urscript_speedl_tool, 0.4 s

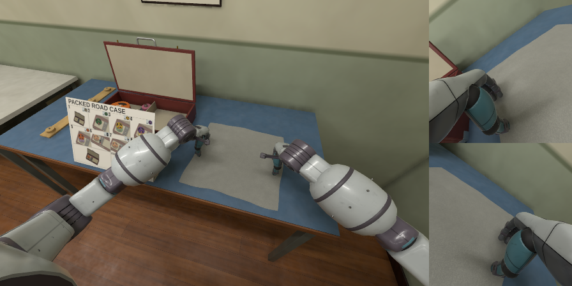R 280 639 453, 2 100 2, 31 -3 95, 60, tips 21 18 153, 30 98 155, 6 98 154. L -62 640 558, 0 100 1, -31 1 -95, 60, tips 20 -18 153, 30 -98 155, 6 -98 154. Base. Head 15 48. Camera 661, 0 74 68, 100 0 0

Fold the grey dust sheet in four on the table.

speedl(in_tool([0.000, 0.000, 0.000, 0.00, 0.00, 0.00]), a=5) # right
rq_move(149) # right
set_thumb([0.000, 0.018, 0.000]) # right
set_index([0.000, -0.014, 0.000]) # right
set_middle([0.000, -0.013, 0.000]) # right
speedl(in_tool([-0.002, 0.001, -0.005, 0.00, 0.00, 0.00]), a=5) # left
rq_move(148) # left
set_thumb([0.000, -0.013, -0.001]) # left
set_index([0.000, 0.017, 0.000]) # left
set_middle([0.000, 0.012, 0.000]) # left
set_base([0.000, 0.000, 0.000])
set_head([0.00, 0.00])
